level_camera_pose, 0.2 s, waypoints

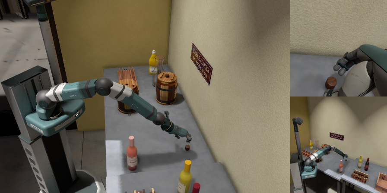R 240 1078 1062, 25 93 27, 89 -11 -45, 44, tips 15 18 124, 23 76 126, 7 76 126. Base. Camera 1169, 0 58 81, 100 -1 0
R560770515525593527589489455044t500500500i500500500m500500500 B500500500

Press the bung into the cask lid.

R561771514527592528588489453044
